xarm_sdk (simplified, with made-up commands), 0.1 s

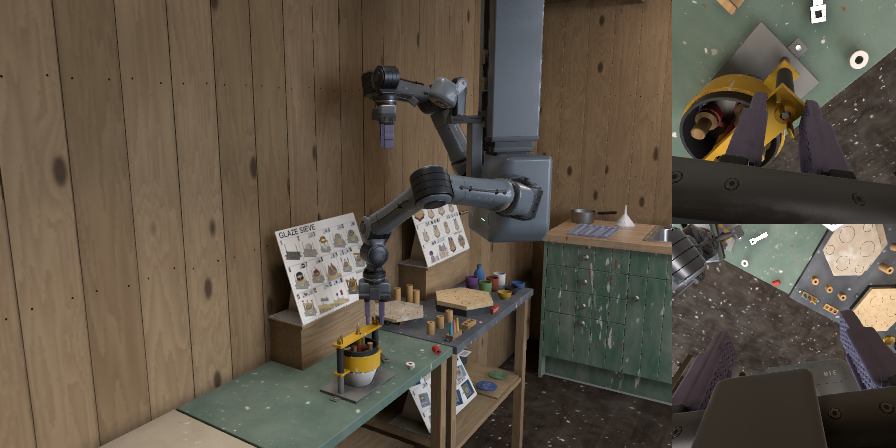R 392 5 693, 0 0 -100, 0 -100 0, 94. L 456 191 172, 0 0 -100, -100 9 0, 30. Base. Camera 632 1813 774, -4 -98 -18, -100 4 -2
right.set_servo_cartesian([391.9, 4.8, 692.9, 180.0, 0.0, 0.0])
right.set_gripper_position(850)
left.set_servo_cartesian([456.2, 190.5, 171.9, -180.0, -0.3, -95.4])
left.set_gripper_position(273)
base.move(0.0, 0.0, 0.0)

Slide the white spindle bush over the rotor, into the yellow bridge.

right.set_servo_cartesian([391.9, 4.9, 693.2, 180.0, 0.0, 0.0])
left.set_servo_cartesian([456.2, 190.5, 176.9, -179.9, -0.2, -95.5])
base.move(-0.1, 0.0, 0.0)
